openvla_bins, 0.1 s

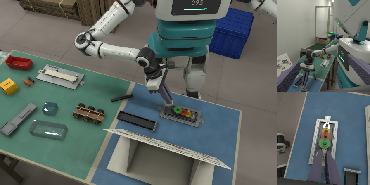R 139 33 1101, 43 66 62, -32 75 -58, 9. L 497 -314 876, -100 3 9, 1 -90 44, 128. Camera 982, 1 -61 -79

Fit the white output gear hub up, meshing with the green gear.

133 130 128 128 128 128 0 128 128 128 128 128 128 255
